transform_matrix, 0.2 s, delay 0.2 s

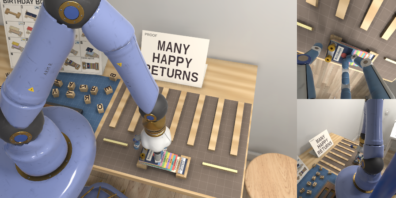R 288 -225 58, 0 0 -100, 21 -98 0, 42, tips 0 -74 147, 7 3 146, -5 -1 145. Base. Camera -47 -514 896, 46 42 -78, 60 -80 -7
matrix: 0.978 0.209 -0.003 0.288 0.209 -0.978 0.002 -0.225 -0.003 -0.003 -1.000 0.058; gripper: 0.042; thumb: 0.000 -0.074 0.147; index: 0.007 0.003 0.146; middle: -0.005 -0.001 0.145
base: 0.000 0.000 0.000

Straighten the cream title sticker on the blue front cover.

matrix: 0.943 0.334 -0.002 0.285 0.334 -0.943 0.002 -0.228 -0.002 -0.002 -1.000 0.076; gripper: 0.044; index: 0.007 0.004 0.146; middle: -0.007 0.004 0.147
